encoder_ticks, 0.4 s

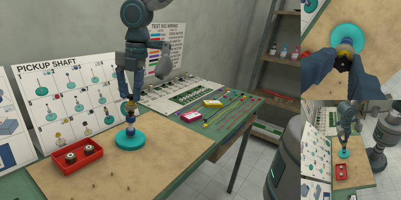R joints -13 37 93 -1 50 -88, 610 131 985, 1 -1 -100, -98 -19 0, 24. Torso joints 221. Base. Camera 283 630 1248, 43 -80 -41, -87 -50 6
1901,2472,3103,2041,2612,1049,24,221,0,0,2048

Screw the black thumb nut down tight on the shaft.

1892,2479,3091,2044,2616,1664,18,221,0,0,2048
